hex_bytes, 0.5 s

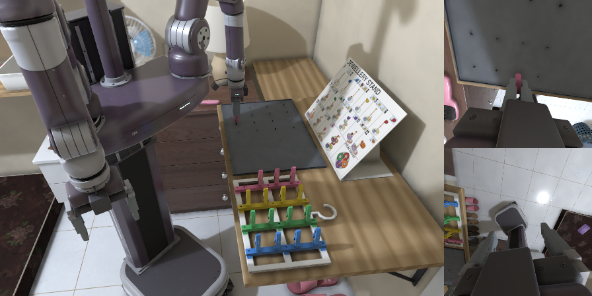R -252 530 412, 0 100 -1, -88 0 -47, 94. L 36 725 1127, 1 100 1, 7 1 -100, 11. Base. Camera 802, -2 63 77, 100 3 0

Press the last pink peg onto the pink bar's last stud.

8098058038008008000009E7C096D57F6800B13FF9800800800
